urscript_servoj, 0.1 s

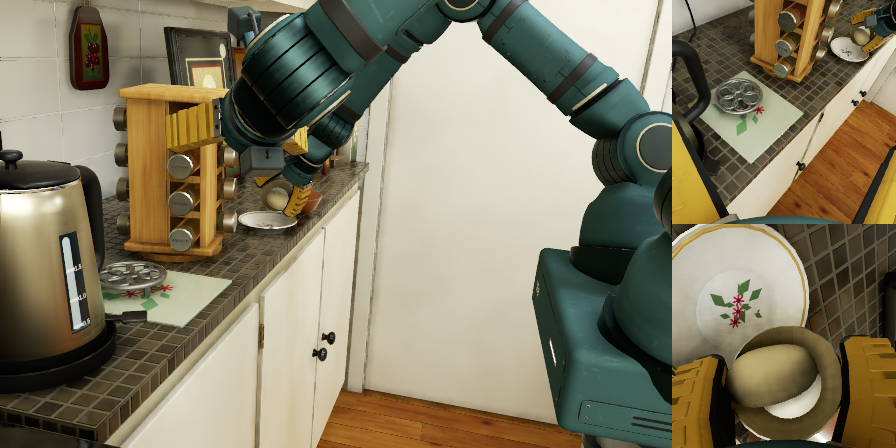R joints -11 47 -34 97 66 0 25, 682 -328 68, 58 -18 -80, 79 -14 60, 60. L joints 13 14 -4 116 70 47 51, 557 207 267, 55 -72 -42, -80 -59 -3, 87. Torso joints 157. Camera 314 805 372, 20 -94 -29, -97 -23 7
servoj([-0.1915, 0.8168, -0.5863, 1.6854, 1.1535, 0.0070, 0.4315]) # right
rq_move(81) # right
servoj([0.2350, 0.2483, -0.0776, 2.0171, 1.2194, 0.8221, 0.8901]) # left
rq_move(1) # left
set_torso([0.157])

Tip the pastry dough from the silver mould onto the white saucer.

servoj([-0.2607, 0.8696, -0.6830, 1.6607, 1.1069, 0.0475, 0.3954]) # right
rq_move(93) # right
rq_move(0) # left
